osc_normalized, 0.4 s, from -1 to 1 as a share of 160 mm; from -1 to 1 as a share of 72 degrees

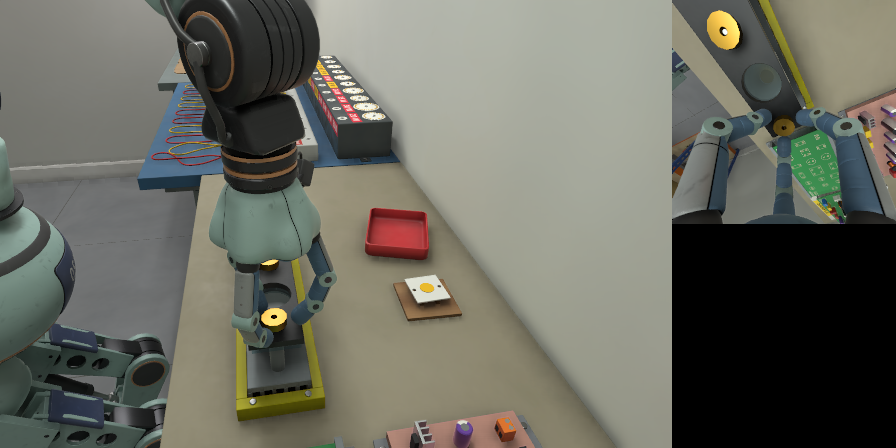R 249 -425 104, 0 -1 -100, 26 -97 1, 33, tips 0 -25 147, 21 12 146, -21 13 146. Base. Camera 142 -744 414, 41 75 -52, 88 -47 1

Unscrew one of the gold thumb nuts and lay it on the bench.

[0.000, 0.000, 0.000, 0.003, -0.005, -0.566, 0.68, 0.000, 0.048, 0.000, -0.019, -0.011, -0.001, 0.031, -0.019, 0.000, 0.000, 0.000, 0.000]
